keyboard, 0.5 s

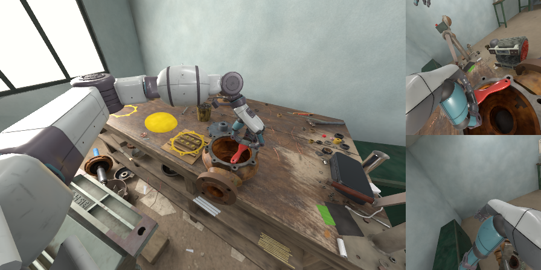R 728 32 81, 65 52 55, 64 0 -77, 119, tips 21 -14 152, 30 130 154, 6 130 155. L 179 385 429, -1 100 1, -81 -1 58, 20, tips 24 -30 133, 26 -85 135, 9 -55 79. Base. Head 32 38. Camera 572, 0 61 79, 100 0 0

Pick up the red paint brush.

L> d1 f7 s1 x15
